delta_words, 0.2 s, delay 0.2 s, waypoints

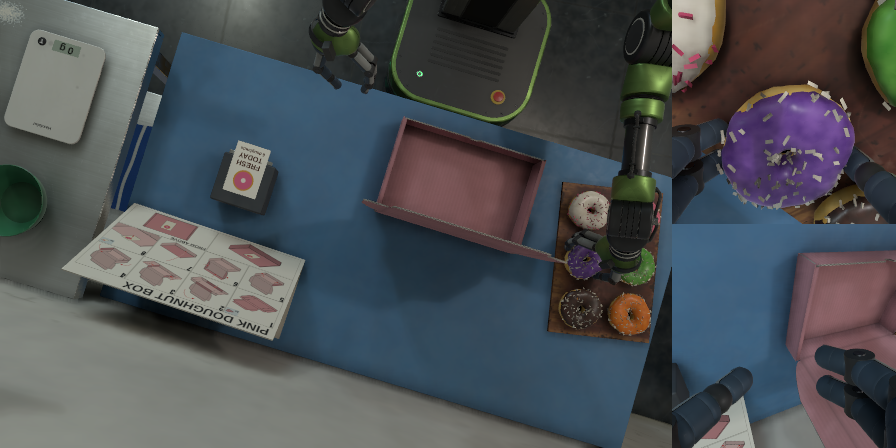R 31 1145 317, 28 83 -48, 93 -36 -10, 43, tips 0 -30 145, 12 29 147, -12 29 146. L 573 1348 -35, -16 98 -12, 61 0 -79, 74, tips 0 45 146, 12 -46 147, -12 -45 147. Base. Camera 1377, 0 100 3, 100 0 0

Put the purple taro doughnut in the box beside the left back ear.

R away 1 tipaway 0 open 1t500500500i500500500m500500500 L right 1 up 40 near 1 tipaway 0 close 14t500496500i500502500m500503500 B500499500
